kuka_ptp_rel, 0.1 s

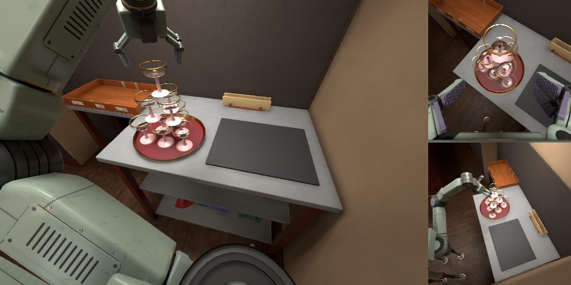R joints -90 112 48 92 90 109 -48, 619 341 371, 40 34 -85, 66 -76 0, 120. Torso joints 574. Camera 234 27 508, 68 24 -69, 33 -94 0

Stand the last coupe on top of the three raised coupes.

PTP_REL {A1 -0.14, A2 0.00, A3 -0.17, A4 0.33, A5 -0.18, A6 0.11, A7 -0.25}
